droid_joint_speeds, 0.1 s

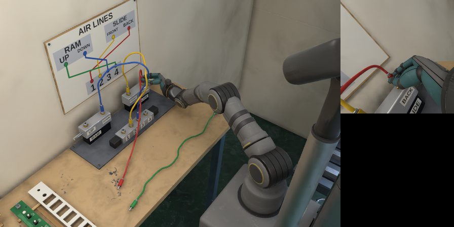R joints 23 65 -1 69 -24 -43 106, 735 -191 973, 86 51 -5, 51 -86 -1, 6, tips 17 29 104, 17 48 106, 2 48 105. Torso joints 557. Base. Camera -116 695 1900, 46 -57 -68, -78 -62 0

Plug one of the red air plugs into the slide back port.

[0.00, 0.00, 0.00, 0.00, 0.00, 0.00, 0.00, 1.00, -0.020, -0.140, 0.100, 0.000, 0.100, 0.060, -0.014, 0.059, 0.037, 0.000, 0.000, 0.000, 0.00]
